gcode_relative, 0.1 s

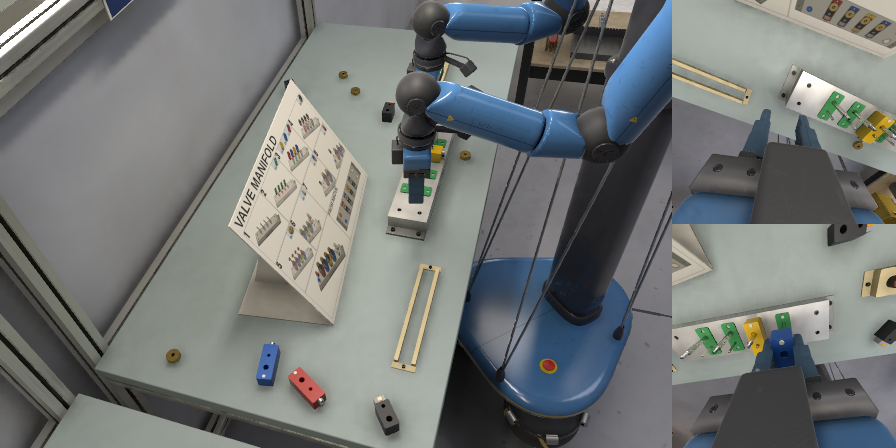R 265 -242 127, 0 0 -100, -69 -72 0, 28. L 427 -24 141, 0 0 -100, -50 -86 0, 38. Base. Camera 866 688 953, -24 -64 -73, -90 43 -9

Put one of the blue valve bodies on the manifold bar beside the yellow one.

T1 G91 G1 X-1.0 Y0.7 Z-3.7 A0.0 B0.0 C0.0 S0.4
